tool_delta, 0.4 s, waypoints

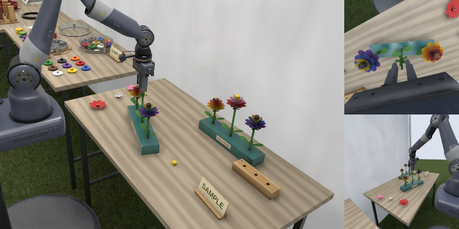R -83 650 1299, 0 100 0, -48 0 88, 23. Base. Camera 876, 3 51 86, 100 -6 0

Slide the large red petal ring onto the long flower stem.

R519523472500500501542 B500500500
